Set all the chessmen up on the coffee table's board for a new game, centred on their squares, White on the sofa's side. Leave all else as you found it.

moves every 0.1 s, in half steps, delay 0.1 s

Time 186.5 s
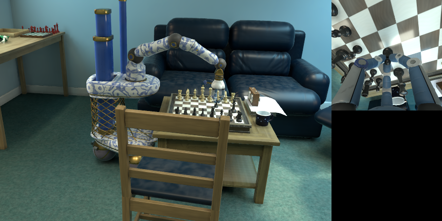C521 R590676749499600500584500555009t500489647i512507646m489507647e516581761

R520500399498516499500
R513510422498512499500
R510520448498508499500
R507514475
hold
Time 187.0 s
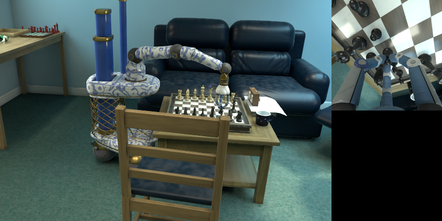C521 R593679728500600500589500545009t500489647i512507646m489507647e519597756

hold
hold
R499510497500508500500
R497520497500516500500
R497522497500514500500
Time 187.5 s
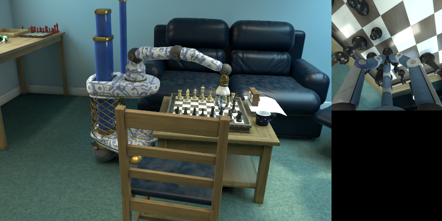C521 R593680728500600500591500542009t500489647i512507646m489507647e519599756

R496518499500508500500t500506497i493496497m507495496
R498514499t500502499i498499499m503498499
R500510500t500499500i501500500m499500500
Rt500499500i501501500m499501500
Rt500498500i501501500m498501500
